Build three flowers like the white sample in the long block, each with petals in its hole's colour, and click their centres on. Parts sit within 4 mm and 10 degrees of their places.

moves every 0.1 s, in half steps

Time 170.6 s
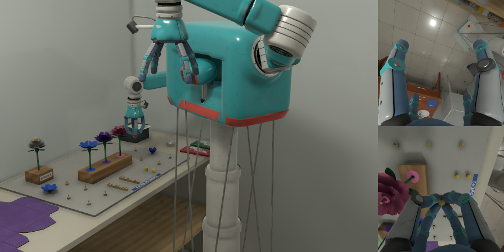C516 R442645737500600500527500404008t500490623i512500622m500511622r490500622e508582768 L490543522500600500443500582126t500573623i573500623m500427623r427500623e556517509

R447416536
R435440546
R431464547
R445482537500502502500
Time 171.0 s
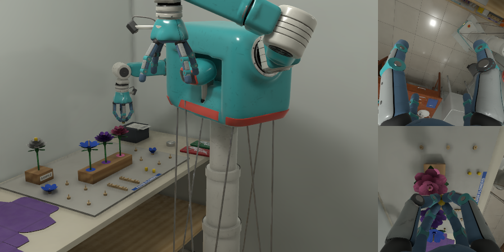C516 R428634747500600500527500404008t500490623i512500622m500511622r490500622e497576773 L490543522500600500443500582126t500573623i573500623m500427623r427500623e556517509

R465492525
R486496512
hold
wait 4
R502500500
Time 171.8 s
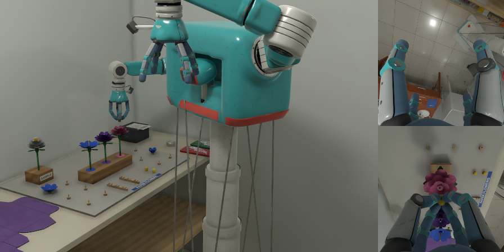C516 R426633749500600500526500403008t500490623i512500622m500511622r490500622e494576774 L490543522500600500443500582126t500573623i573500623m500427623r427500623e556517509

hold
hold
hold
R497510504r520499487
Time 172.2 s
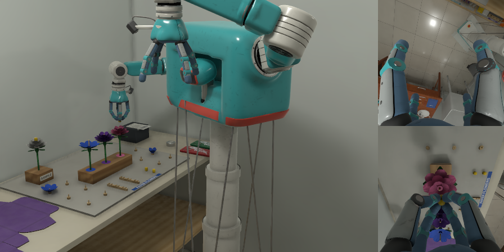C516 R426634749500600500526500403008t500490623i512500622m500511622r490500622e494576774 L490543522500600500443500582126t500573623i573500623m500427623r427500623e556517509

R495524505e497516493
R495528503e497518491
R498524502e497514493
R500518502e499510494
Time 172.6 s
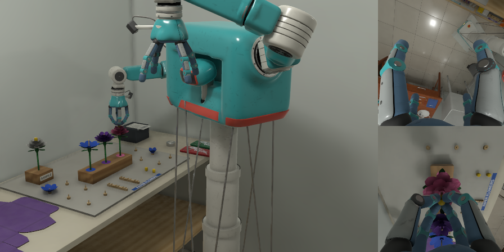C516 R425640750500600500526500403008t500490623i512500622m500511622r490500622e493579772 L490543522500600500443500582126t500573623i573500623m500427623r427500623e556517509

R502514502
R502506500
hold
R500498500
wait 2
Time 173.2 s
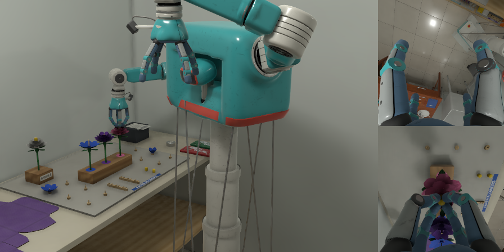C516 R425642750500600500526500403008t500490623i512500622m500511622r490500622e494580772 L490543522500600500443500582126t500573623i573500623m500427623r427500623e556517509

hold
hold
R500496502
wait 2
R500498500
hold
R500502500
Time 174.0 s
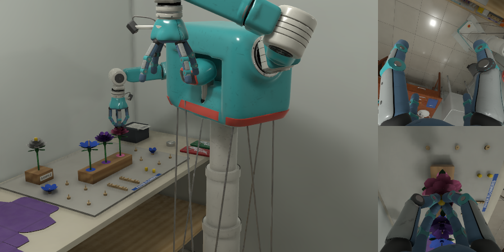C516 R425641750500600500526500403008t500490623i512500622m500511622r490500622e493579772 L490543522500600500443500582126t500573623i573500623m500427623r427500623e556517509

R502506500
R504510501t500515490i480499487r520499488
R504512503
R504518503
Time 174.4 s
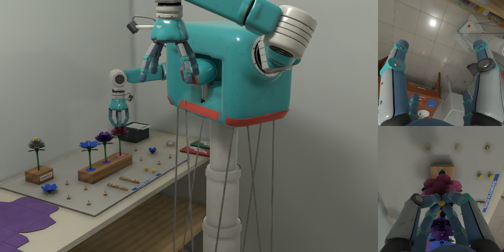C516 R425642750499600500526500403008t500490622i512500622m500511622r490500622e494580771 L490543522500600500443500582126t500573623i573500623m500427623r427500623e556517509

R506522503
R506524503t500514492r521500486
hold
hold
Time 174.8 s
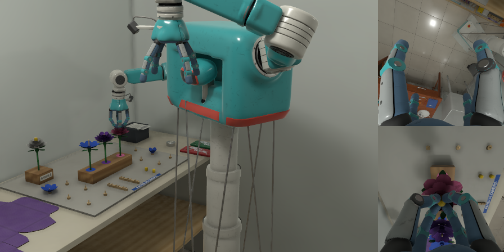C516 R425643750499600500526501404008t500490622i512500621m500511621r491500622e494580771 L490543522500600501443500582126t500573623i573500623m500427623r427500623e556517509

hold
R504512503
R502504500
R500498500
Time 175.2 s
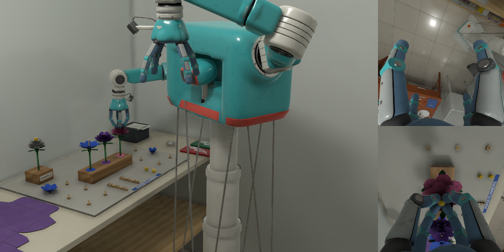C516 R425643750499600500526500403008t500490622i512500621m500511622r491500622e494580772 L490543522500600500443500582126t500573623i573500623m500427623r427500623e556517509

R498492500
R500492500
hold
R502496500
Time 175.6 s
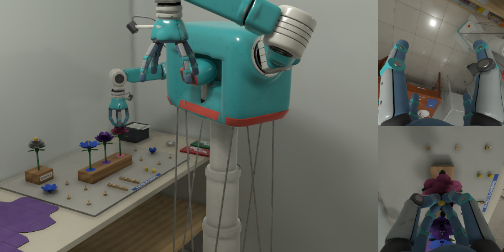C516 R425642750500600500526500403008t500490622i512500622m500511622r490500622e493579772 L490543522500600500443500582126t500573623i573500623m500427623r427500623e556517509

hold
Rt500500498i496500497m500496497r505500496
Rt500494500i504500500m500504500r496500500
Rt500494499
R500498500t500494499i504500500m500504500r496500500
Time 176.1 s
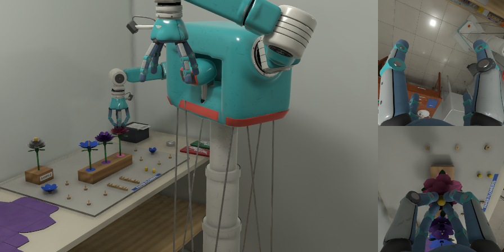C516 R425642750500600500526500403017t500484622i515500622m500514622r487500622e493579772 L490543522500600500443500582126t500573623i573500623m500427623r427500623e556517509

Rt500499500m500504500r496500500
Rt500502501i500500501m500502501
Rm500500501r499500501
Ri498500501
Rt500500501
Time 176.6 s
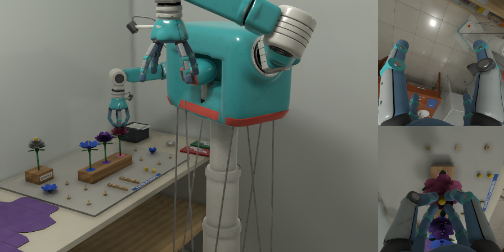C516 R425642750500600500526500403018t500485623i515500623m500516623r484500623e493579772 L490543522500600500443500582126t500573623i573500623m500427623r427500623e556517509

hold
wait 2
R500492500
R500484500
R497478493
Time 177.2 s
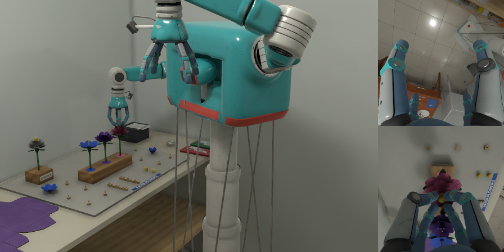C516 R424640750500600500526500403018t500485623i515500623m500516623r485500623e493579772 L490543522500600500443500582126t500573623i573500623m500427623r427500623e556517509

R494474487
R492478485
R494484489
R497490493
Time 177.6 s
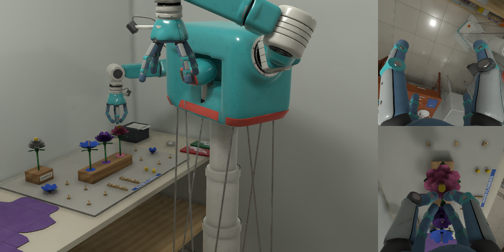C516 R423636747500600500526500403018t500485623i515500623m500516623r485500623e491578773 L490543522500600500443500582126t500573623i573500623m500427623r427500623e556517509

hold
hold
hold
R500486500t500496500i505500501m500504501r496500501
R502474498
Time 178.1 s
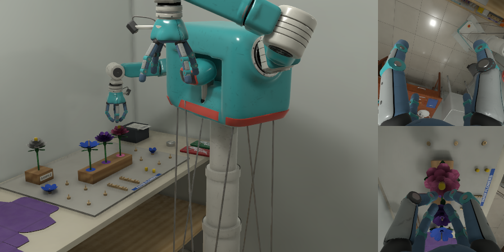C516 R423634747500600500526500403021t500483623i517500623m500517623r483500623e491577773 L490543522500600500443500582126t500573623i573500623m500427623r427500623e556517509

R514462492i504500500r496500500
R529462485m500502500
R551494476e539504497
R564536468e553520487
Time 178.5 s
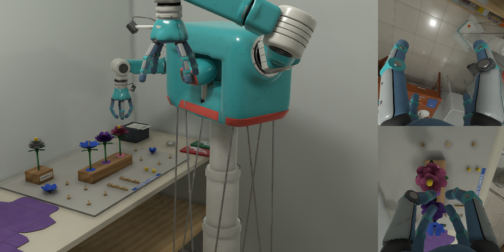C516 R431631742500600500526500403026t500481623i519500623m500520623r481500623e495576774 L490543522500600500443500582126t500573623i573500623m500427623r427500623e556517509

R562566470e552526480
R553580477500498498500e544528477
R548584478
R546584477
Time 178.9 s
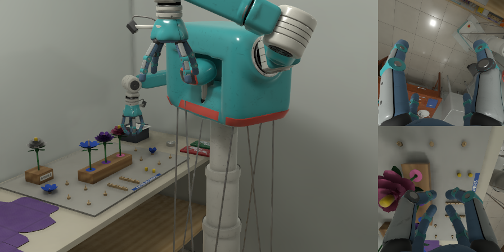C516 R443649736500600500527500404026t500481623i519500623m500520623r480500623e506582769 L490543522500600500443500582126t500573623i573500623m500427623r427500623e556517509

R548584478
R548582478
R544576479e534530467
R538566480e530528469
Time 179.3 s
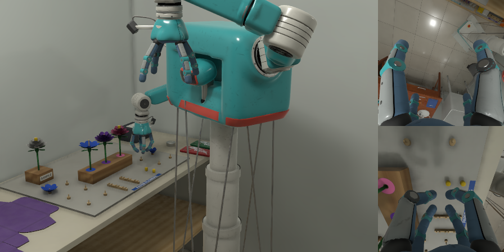C516 R452666731500600500527500404026t500481623i519500623m500520623r480500623e513588762 L490543522500600500443500582126t500573623i573500623m500427623r427500623e556517509

R529548485
R517528493
R509512497
hold
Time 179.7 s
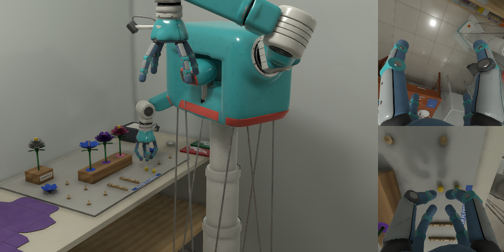C516 R456672730500600500527500404026t500481623i519500623m500520623r480500623e516590759 L490543522500600500443500582126t500573623i573500623m500427623r427500623e556517509

hold
R498510500
R498524500
R500538500
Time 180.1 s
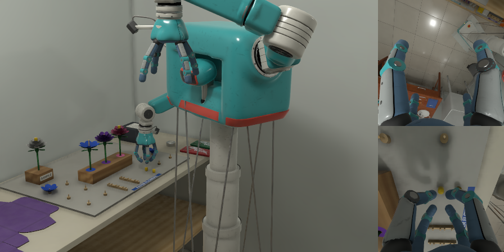C516 R455676729500600500527500404026t500481623i519500623m500520623r480500623e515592758 L490543522500600500443500582126t500573623i573500623m500427623r427500623e556517509

R500544500
R500536500
R502524500
R500512500
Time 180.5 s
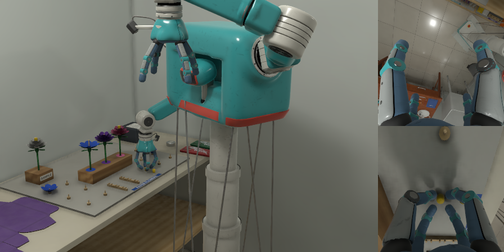C516 R455683729500600500527500404026t500481623i519500623m500520623r480500623e514595756 L490543522500600500443500582126t500573623i573500623m500427623r427500623e556517509

hold
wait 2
Rt500505500i496500500m500495500r504500500
hold
Rt500505500i495500500m500495500r504500500
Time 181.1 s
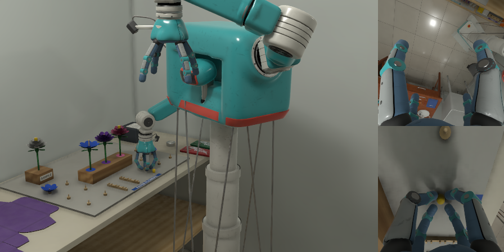C516 R455684729500600500527500404020t500484623i517500623m500517623r483500623e513595756 L490543522500600500443500582126t500573623i573500623m500427623r427500623e556517509

Rt500505500i495500500m500494500r505500500
Rt500505500i495500500m500495500r505500500
Rt500505500i495500500m500494500r505500500
Rt500501499i497500500m500499499r505500500
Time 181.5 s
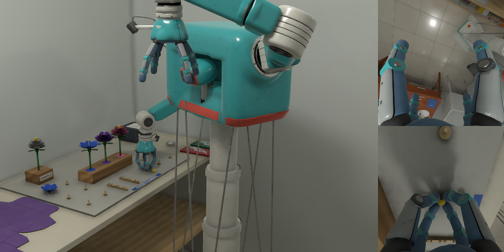C516 R455684729500600500527500404011t500488624i513500624m500513624r487500623e513595756 L490543522500600500443500582126t500573623i573500623m500427623r427500623e556517509

Rt500506496i492500496m500490495r507500496
Rt500512493i484500490m500482489r515500491
Ri484500490
R500492500r513500492
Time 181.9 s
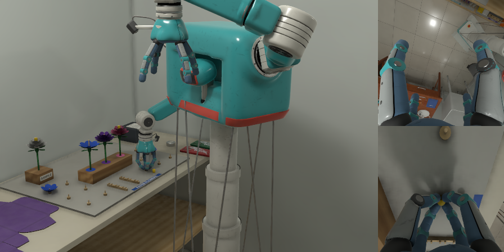C516 R455684729500600500527500404009t500489623i511500623m500512623r489500622e513595756 L490543522500600500443500582126t500573623i573500623m500427623r427500623e556517509

R500480500e508496499
R496458499
R486436498
R470420499
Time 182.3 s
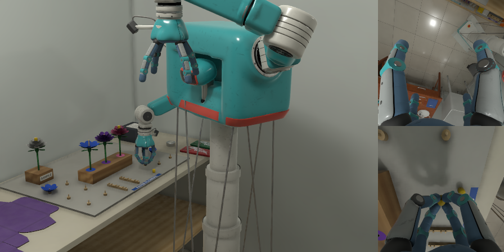C516 R454675729500600500527500404009t500490623i511500623m500511623r489500622e514592758 L490543522500600500443500582126t500573623i573500623m500427623r427500623e556517509

R456412499
R448408497e462490522
R446410495
R446410495
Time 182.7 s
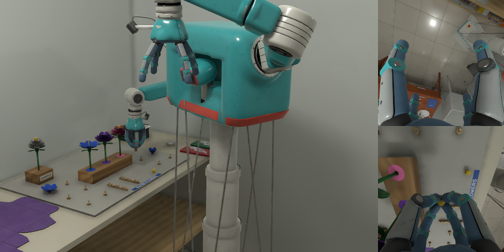C516 R443656729500600500527500404009t500490623i511500623m500511623r489500622e506589763 L490543522500600500443500582126t500573623i573500623m500427623r427500623e556517509

R444412497
R436418497
R425428497e422500505
R419446496
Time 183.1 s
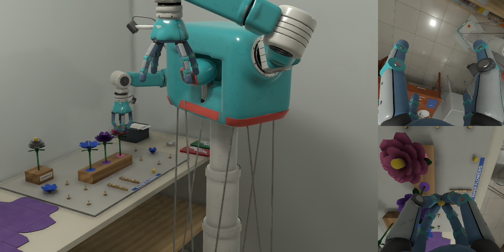C516 R429638728500600500527500404009t500490623i511500623m500511623r489500622e490588767 L490543522500600500443500582126t500573623i573500623m500427623r427500623e556517509

R417464496
R429480498
R453490500498502502500
R476496500
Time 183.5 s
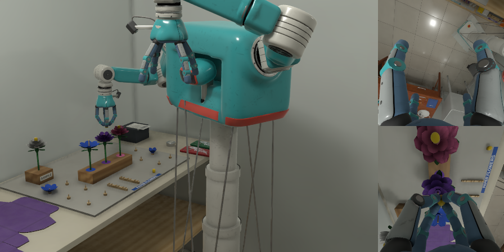C516 R414633728500600500527500404009t500490623i511500623m500511623r489500622e476588765 L490543522500600500443500582126t500573623i573500623m500427623r427500623e556517509

hold
R500498500
hold
hold
R500506498
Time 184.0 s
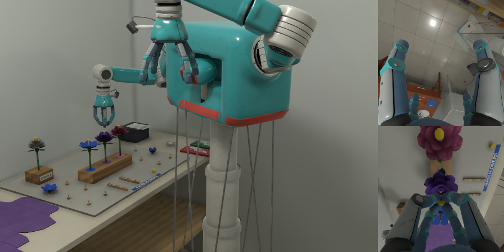C516 R413633728500600500526500404009t500490623i511500623m500511623r489500622e475588765 L490543522500600500443500582126t500573623i573500623m500427623r427500623e556517509

R498516498
R496524497
R496526497
R498522498
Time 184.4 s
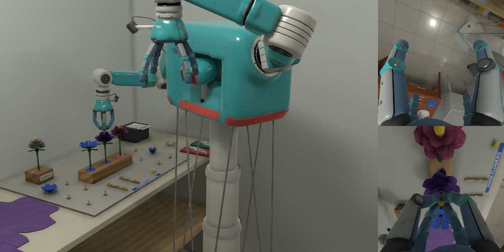C516 R412638727500600499526499404009t500490623i511500623m500511623r489500622e475589764 L490543522500600500443500582126t500573623i573500623m500427623r427500623e556517509

R500514500
R502510500
R502508500
hold
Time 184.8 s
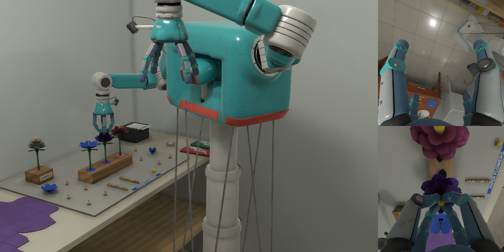C516 R412642727500600499526499404009t500490623i511500623m500511623r489500622e475590763 L490543522500600500443500582126t500573623i573500623m500427623r427500623e556517509

hold
hold
R501500506
R502502511
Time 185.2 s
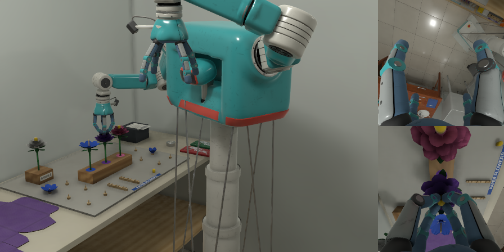C516 R412642727500600499526500404009t500490623i511500623m500511623r489500622e476590763 L490543522500600500443500582126t500573623i573500623m500427623r427500623e556517509

R505508509
R505516505t500513493i483500490m501481489r514500492
R504522503t500514492i481500488m501480487r516500490
R504526503500500498500t500515491i479500487m501478486r518500489
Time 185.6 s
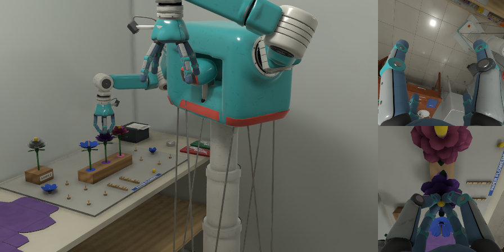C516 R412643728499600500526500404008t500490623i511500622m500511622r489500622e476590763 L490543522500600500443500582126t500573623i573500623m500427623r427500623e556517509

R504526503r520500488
Rr519500488
hold
R506524503
hold
R504516503
R504506503e503508496
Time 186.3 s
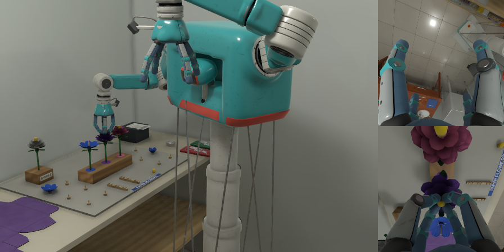C516 R413643728499600500527500404008t500490623i511500622m500511622r490500621e476590763 L490543522500600500443500582126t500573623i573500623m500427623r427500623e556517509

R502498500500500498500
R500492500
R500492500
Rt500511494i485500492m500484491r513500493
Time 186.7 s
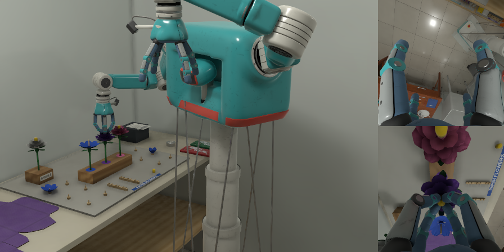C516 R413642728500600500527500404008t500490623i511500622m500511623r489500622e476590763 L490543522500600500443500582126t500573623i573500623m500427623r427500623e556517509

hold
Ri485500491
Rt500497500i502500500m500500499r497500500
Rt500494499i504500500m500504500r496500500
Ri504500500r496500500
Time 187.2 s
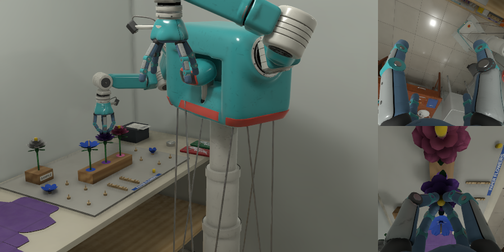C516 R412642728500600500527500404014t500486622i514500623m500513623r487500622e476590763 L490543522500600500443500582126t500573623i573500623m500427623r427500623e556517509

Rt500496499i504500500m500504500r496500500
Rt500499500i502500500m500502500
Rt500501501i500500501r499500500
Rm500499500r501500501
Ri499500500
hold
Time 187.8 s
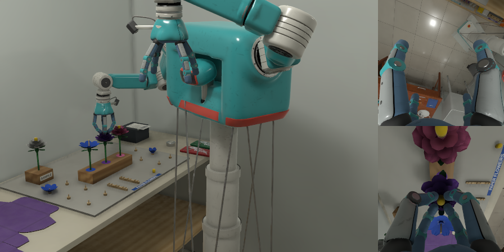C516 R412642728500600500527500404017t500485623i515500623m500515623r485500623e476590763 L490543522500600500443500582126t500573623i573500623m500427623r427500623e556517509

hold
R500490500
R500482498
R497478493
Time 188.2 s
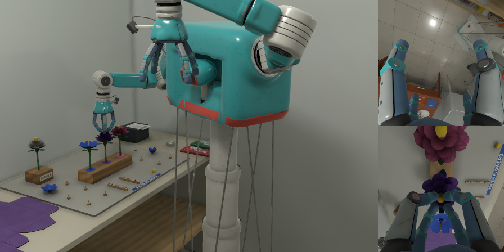C516 R412640728500600500527500404017t500485623i515500623m500515623r485500623e476590764 L490543522500600500443500582126t500573623i573500623m500427623r427500623e556517509

R494476487
R492478486
R494484489
R497490493
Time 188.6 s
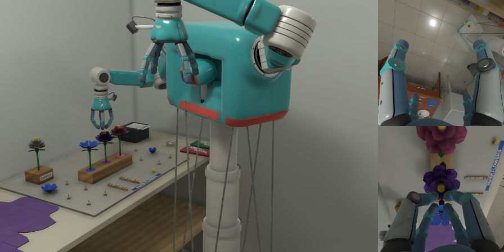C516 R411636725500600500527500404017t500485623i515500623m500515623r485500623e472589763 L490543522500600500443500582126t500573623i573500623m500427623r427500623e556517509

hold
hold
hold
R500486500t500491500i509500500m500509500r491500500e496486510
R498472498t500483500i518500500m500518500r482500500e487470516
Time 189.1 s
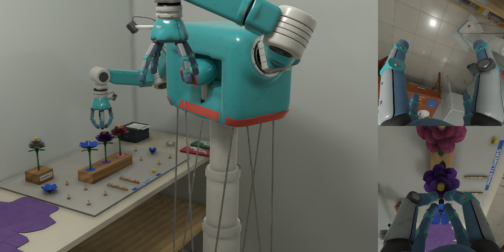C516 R411635725500600500527500404020t500483623i516500623m500516623r484500623e472588764 L490543522500600500443500582126t500573623i573500623m500427623r427500623e556517509

R487460484500502500500t500476500i525500500m500525500r475500500e467468513
R473458465500504500500t500478500i523500500m500523500r477500500e445468503
R455476444498506500500t500486500m500516500e426486479
R439498429498508500500i508500500e415496461
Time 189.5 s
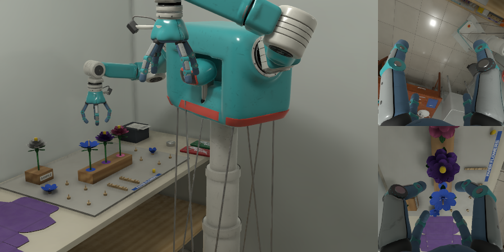C516 R405628718500600500524500403071t500457623i541500623m500541623r459500623e460582764 L490543522500600500443500582126t500573623i573500623m500427623r427500623e556517509

R436516424500510500500e415502451
R437528426500510500500
R443540431498510502500
R446548434498510502500
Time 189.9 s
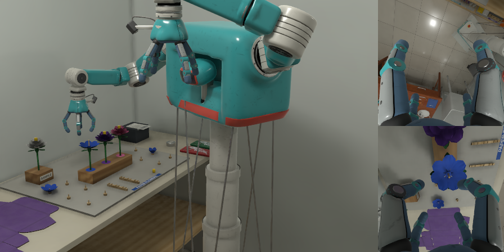C516 R391634701500600500517500401076t500455623i544500623m500545623r456500623e444585751 L490543522500600500443500582126t500573623i573500623m500427623r427500623e556517509

R450558439500510500500
R451564443500508500500
R453568445500508502500
R456570446500510502500
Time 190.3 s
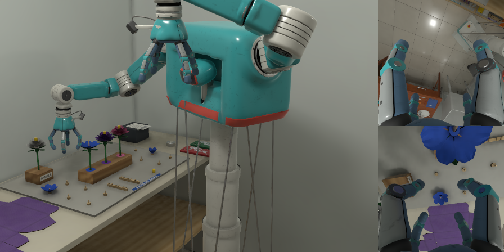C516 R380648688500600500510500401076t500455623i544500623m500545623r456500623e436592734 L490543522500600500443500582126t500573623i573500623m500427623r427500623e556517509

R458572448500510500500
R456570448500508500500
R460564451500508502500
R465558457500508502500
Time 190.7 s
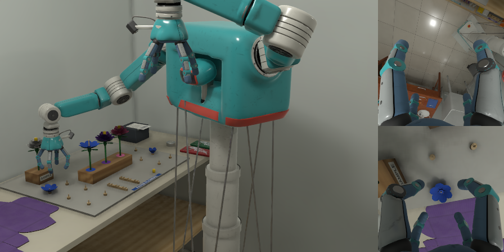C516 R370664676500600500503500400076t500455623i544500623m500545623r456500623e429595715 L490543522500600500443500582126t500573623i573500623m500427623r427500623e556517509

R476542472
R487524484500504500500
R495510495
hold
